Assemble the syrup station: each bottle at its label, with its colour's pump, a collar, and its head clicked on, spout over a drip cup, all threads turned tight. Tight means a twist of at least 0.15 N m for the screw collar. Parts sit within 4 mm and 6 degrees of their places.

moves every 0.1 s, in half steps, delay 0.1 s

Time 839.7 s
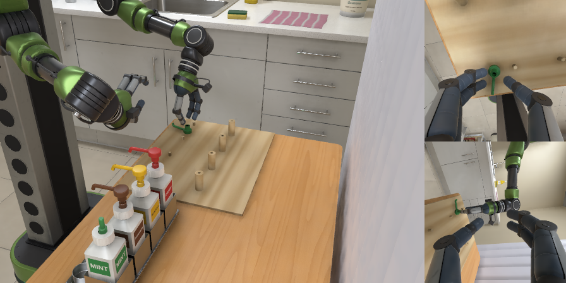C529 R453592489529504596505400503040t500471645i512528646m488528646e378557497 L479634536501600500445500417028t500523646i512478647m488478647e419556598

hold
R498496499501500498500
R498498501
hold
hold
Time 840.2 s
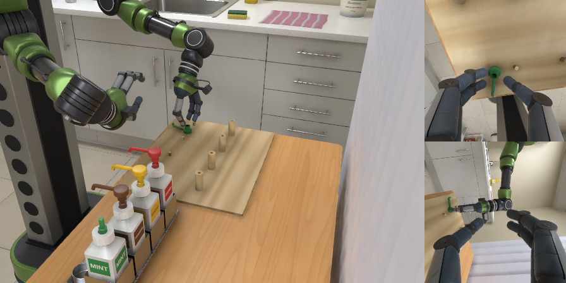C529 R452590487531500595500400500040t500471645i512528646m488528646e378557497 L479635536501600500445500417028t500523646i512478647m488478647e419556598

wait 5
R499498504 L497498503
hold
hold
hold
hold
L500504500
L500512500
L498520501
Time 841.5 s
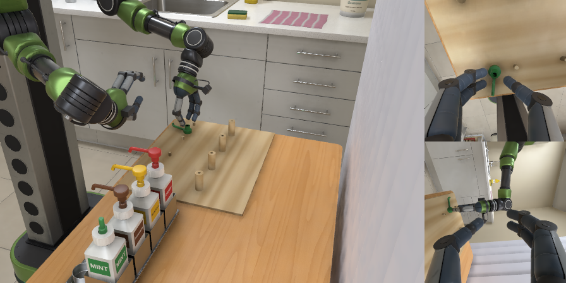C529 R452590487531500595500400500040t500471645i512528646m488528646e377557497 L479635537501600500445500417028t500523646i512478647m488478647e419556598

L498526501
L498526501
L499522502
L499514502
hold
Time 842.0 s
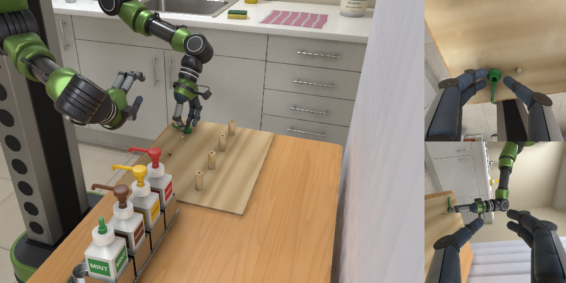C529 R452590487531500595500400500040t500471645i512528646m488528646e377557497 L479640537501600500445500417028t500523646i512478647m488478647e420556597

hold
hold
L498500501t500495500i500504500m500504500
L498502501i500505500m500505500
Lt500494500i500505500m500505500
Lt500494500i500505500m500505500
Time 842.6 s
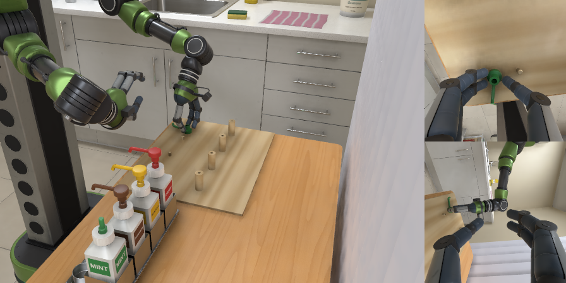C529 R452590487531500595500400500040t500471645i512528646m488528646e377557497 L479641537501600500445500417022t500520646i512481647m488481647e421556597

Lt500495500i500505500m500505500
Lt500494500i500505500m500505500
Lt500497500i500505500m500501500
Lt500497499i500502499m500502499
Lt500493497i500505498m500505498
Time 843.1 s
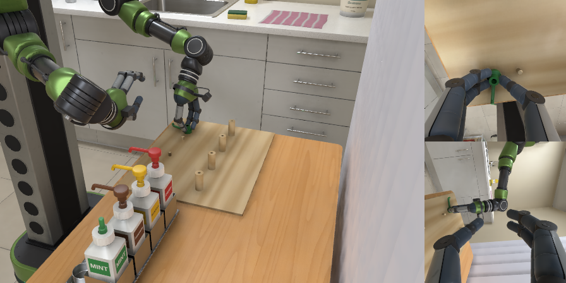C529 R452590487531500595500400500040t500471645i512528646m488528646e377557497 L479641537501600500445500417012t500514646i512485648m488485647e421556597

L499498502t500490495i500508496m500508497
L499484502
L498470501
L494460495497500503500
L487458491493502506500
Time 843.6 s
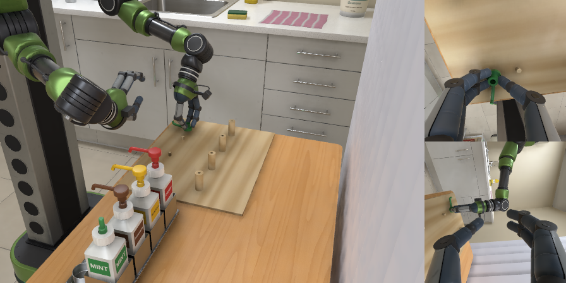C529 R452590487531500595500400500040t500471645i512528646m488528646e377557497 L479638537501600499445500417010t500512645i512485647m488484647e420556598

L473468481487504512500
L460478470480504516500
L446486460473506522500
L440486451466506527500
L437482450463506530500
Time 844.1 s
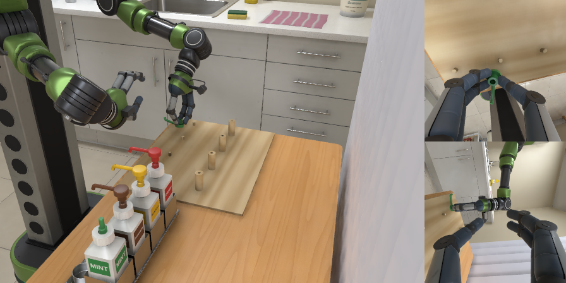C529 R452590487531500595500400500040t500471645i512528646m488528646e377557497 L472633531491599488443485419010t500512644i512485647m488484647e419556599

L439476449461504530500
L444470450460502528500
L447466453460502528500
L451462454460500526500
L454458457460498526500
